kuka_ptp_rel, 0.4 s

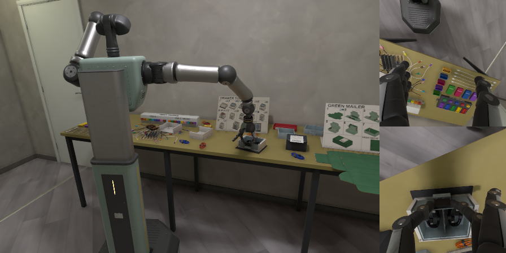R joints 92 100 -127 76 -49 7 11, 266 -735 59, 10 -4 -99, 52 85 2, 31, tips 0 -26 145, 23 92 138, 0 22 147, -23 92 138. L joints 153 -17 146 132 32 29 81, 402 328 337, 0 1 -100, 0 100 1, 126, tips 0 76 145, 23 -74 147, 0 -74 147, -23 -74 147. Torso joints 826. Base. Camera -1153 -531 659, 94 11 -32, 11 -99 -4

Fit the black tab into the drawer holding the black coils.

R: PTP_REL {A1 -5.58, A2 -0.87, A3 3.12, A4 0.02, A5 2.23, A6 1.17, A7 1.34}
R: GRIP(15.9)
